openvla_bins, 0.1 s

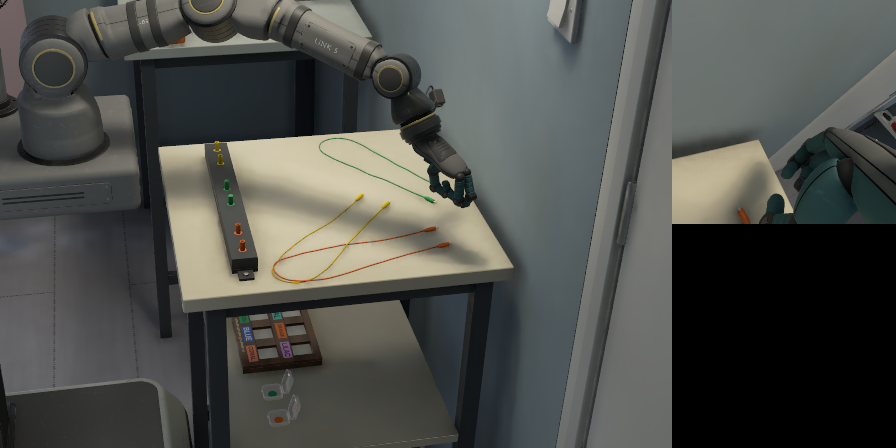R 179 -33 1748, 5 81 59, 64 42 -64, 10, tips 14 24 90, 15 55 92, 5 36 62. Base. Camera 965, 3 -85 -52

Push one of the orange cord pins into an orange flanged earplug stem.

128 128 128 128 128 128 32 128 128 128 128 128 128 128 128 128 128 128 128
